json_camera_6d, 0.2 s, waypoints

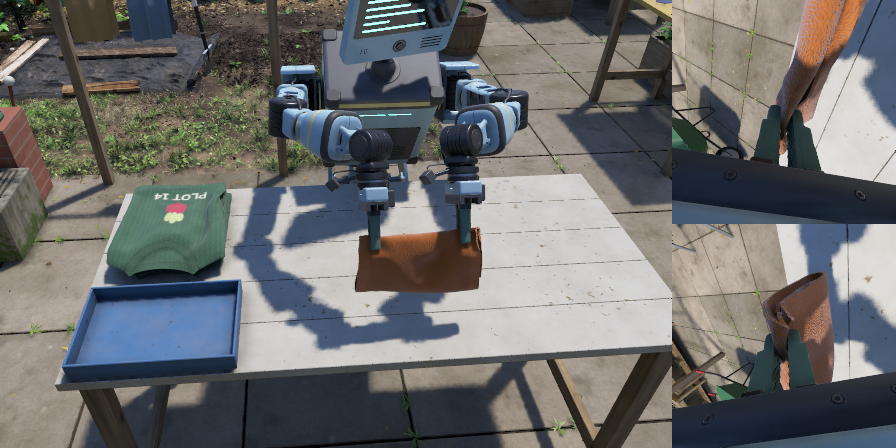R 83 42 1181, 5 100 8, -9 -8 99, 9. L 277 29 1194, 4 100 6, -8 -6 100, 9. Base. Camera 1798, 0 -78 -63
{"right": {"position": [0.083, 0.042, 1.181], "rotation": [-0.995, 0.055, -0.083, -0.087, -0.076, 0.993], "gripper": 0.009}, "left": {"position": [0.277, 0.029, 1.194], "rotation": [-0.996, 0.045, -0.076, -0.079, -0.059, 0.995], "gripper": 0.009}, "base": [0.000, 0.000, 0.000]}

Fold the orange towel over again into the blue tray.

{"right": {"position": [0.083, 0.044, 1.180], "rotation": [-0.997, 0.048, -0.065, -0.068, -0.068, 0.995], "gripper": 0.006}, "left": {"position": [0.278, 0.031, 1.190], "rotation": [-0.998, 0.034, -0.061, -0.063, -0.050, 0.997], "gripper": 0.005}, "base": [0.000, 0.000, 0.000]}
